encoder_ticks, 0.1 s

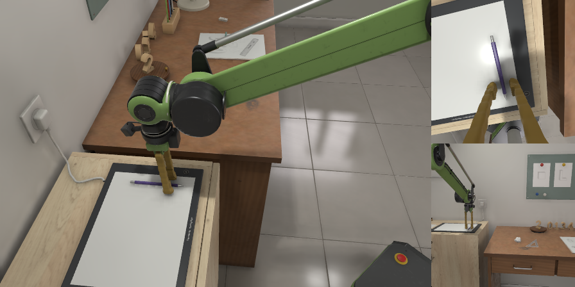R joints -43 53 117 -1 93 -2, 698 616 75, -4 -4 -100, 71 -71 0, 28. Torso joints 171. Camera 192 881 755, 55 -45 -70, -64 -77 0
1554,2653,3377,2040,3102,2031,28,171

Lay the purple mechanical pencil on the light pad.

1554,2649,3372,2040,3103,2030,28,171
